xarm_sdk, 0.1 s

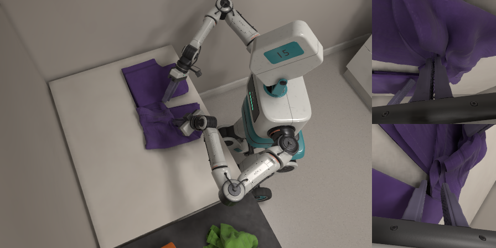R 524 -116 860, 44 50 -75, 46 59 66, 28. L 482 15 861, 47 -44 -77, 69 72 0, 3. Base. Camera 560 737 2243, -8 -45 -89, -100 6 6
right.set_servo_cartesian([523.7, -115.7, 859.7, 138.4, 1.4, 140.5])
right.set_gripper_position(184)
left.set_servo_cartesian([482.0, 15.3, 861.3, 179.8, 40.0, 136.3])
left.set_gripper_position(23)
base.move(0.0, 0.0, 0.0)

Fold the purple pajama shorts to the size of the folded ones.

right.set_servo_cartesian([522.9, -115.0, 857.8, 138.0, 0.1, 139.5])
left.set_servo_cartesian([482.0, 15.3, 861.4, 179.8, 40.1, 136.2])
left.set_gripper_position(12)
